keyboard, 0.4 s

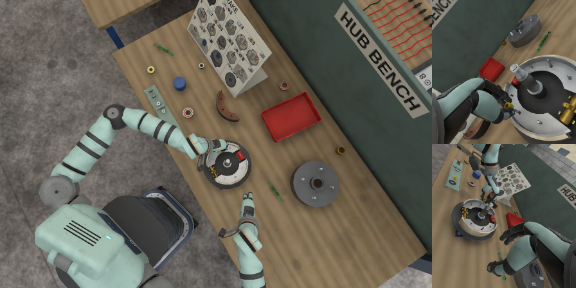R 101 1043 -30, 1 100 0, 24 -1 97, 47, tips 13 9 105, 20 69 105, 5 69 105. L 10 1132 197, -1 100 0, -94 -1 -34, 9, tips 14 -29 104, 20 -50 105, 6 -51 105. Base. Camera 1235, 0 98 19, 100 0 0

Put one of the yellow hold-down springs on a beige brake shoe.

L> f1 x9
